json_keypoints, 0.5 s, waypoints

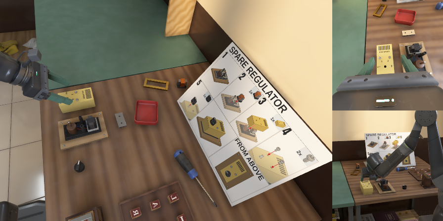R 423 -345 829, 4 -67 -74, -100 -6 0, 76. Camera -70 -470 1363, 52 -27 -81, -30 -95 12
{"arm": {"points": [418.6, -263.9, 918.2, 471.3, -341.9, 829.4, 375.0, -347.4, 829.5]}}

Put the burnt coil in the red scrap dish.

{"arm": {"points": [316.4, -310.0, 936.8, 369.8, -380.4, 842.4, 273.6, -387.1, 842.3]}}
